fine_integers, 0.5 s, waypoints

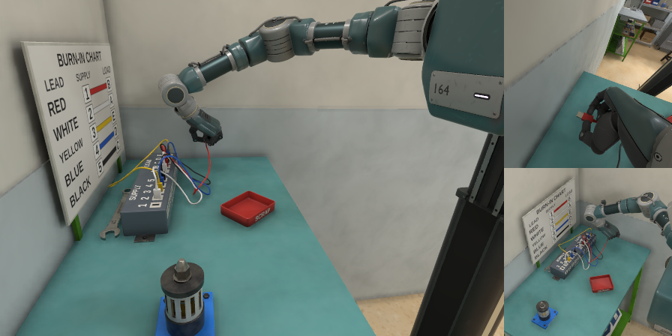R 500 -486 902, 10 -41 -91, -99 -1 -10, 4, tips 19 33 106, 19 59 108, 6 45 63, -10 42 56, -22 42 51. Base. Camera 520 414 1194, -18 -90 -39, -98 18 4
50022,-48570,90153,20149,-20362,5403,361,1858,3331,10617,1853,5918,10805,641,4465,6275,-1019,4152,5629,-2188,4182,5065,0,0,0

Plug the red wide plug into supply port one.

50139,-45256,93996,16599,-24679,5251,0,1861,4026,10319,1956,5126,10412,642,4474,6278,-1002,4335,5547,-2125,4095,5147,13,59,4
